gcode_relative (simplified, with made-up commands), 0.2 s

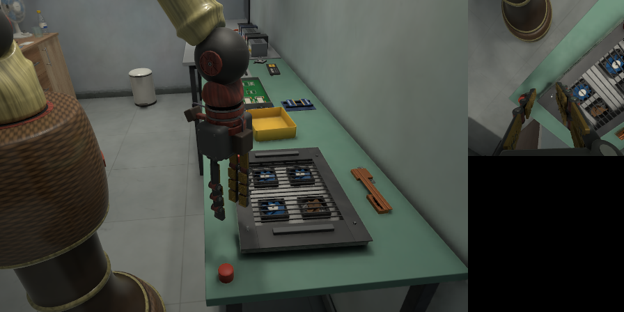R 379 -455 98, 0 -1 -100, 93 37 -1, 46. Camera 164 -875 493, 41 75 -52, 87 -49 -3

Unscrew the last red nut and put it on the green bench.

G91 G1 X28.4 Y42.7 Z-0.2 A0.0 B0.1 C-20.8 S46.9
